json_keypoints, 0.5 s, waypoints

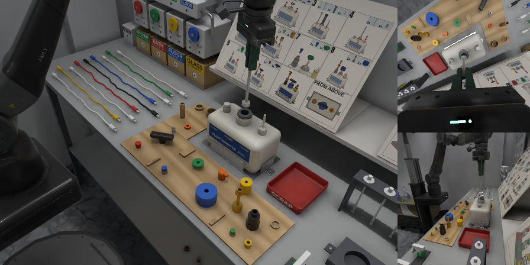R 610 -333 1090, 0 0 -100, 45 90 0, 7. Base. Camera -50 -762 1510, 56 52 -65, 69 -73 1
{"arm": {"points": [609.5, -333.4, 1209.9, 603.7, -345.5, 1089.9, 615.7, -321.4, 1089.9]}, "base": [0.0, 0.0, 0.000]}

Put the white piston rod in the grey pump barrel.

{"arm": {"points": [609.9, -332.9, 1177.5, 604.3, -343.5, 1057.5, 615.1, -321.8, 1057.5]}}
